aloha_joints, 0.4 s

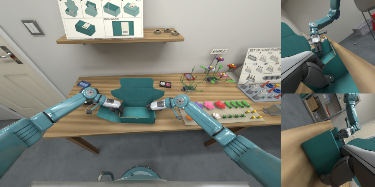R joints 35 28 -41 90 71 -53 -73, 501 -82 28, 37 17 -91, -5 99 16, 22, tips 14 30 124, 21 68 126, 4 66 126. L joints 51 39 -60 77 108 -61 -69, 462 136 34, -12 -25 -96, -10 97 -24, 0, tips 15 -44 124, 16 -57 126, 7 -46 62. Torso joints 312. Base. Head 0 48. Camera 145 0 586, 67 0 -74, 0 -100 0
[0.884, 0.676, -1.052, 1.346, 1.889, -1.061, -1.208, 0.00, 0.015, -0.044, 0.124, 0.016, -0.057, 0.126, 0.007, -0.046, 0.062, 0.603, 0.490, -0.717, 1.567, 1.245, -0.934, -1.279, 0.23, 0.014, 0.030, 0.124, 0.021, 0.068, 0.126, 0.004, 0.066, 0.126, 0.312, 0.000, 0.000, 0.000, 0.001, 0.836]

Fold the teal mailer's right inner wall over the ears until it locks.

[0.879, 0.671, -1.056, 1.332, 1.885, -1.062, -1.213, 0.00, 0.017, -0.050, 0.122, 0.017, -0.047, 0.123, 0.006, -0.045, 0.063, 0.595, 0.492, -0.716, 1.573, 1.235, -0.926, -1.269, 0.00, 0.019, 0.069, 0.105, 0.020, 0.039, 0.115, 0.004, 0.050, 0.120, 0.311, 0.000, 0.000, 0.000, 0.000, 0.833]
